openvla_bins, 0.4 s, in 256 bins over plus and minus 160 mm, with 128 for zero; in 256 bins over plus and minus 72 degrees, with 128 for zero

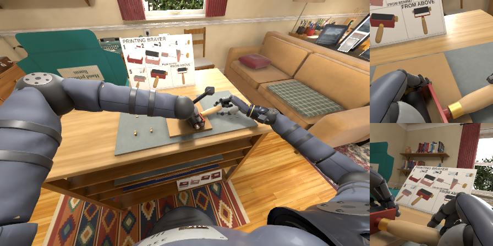R 164 -71 613, -80 26 55, -35 -94 -6, 14, tips 15 27 124, 15 67 126, 6 43 74, -9 40 66, -21 39 60. L 51 -40 588, 44 45 78, 38 70 -61, 96, tips 17 23 118, 23 -105 124, 6 -100 127, -12 -110 120, -27 -100 104. Head -8 49. Camera 464, 0 -67 -75

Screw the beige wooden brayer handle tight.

128 127 128 91 142 118 0 130 144 123 131 111 122 128 128 125 128 128 126 128 128 125 128 128 128 128 128 128 253 128 128 128 128 128 128 128 128 128 128 128 128 128 128 128 128 128
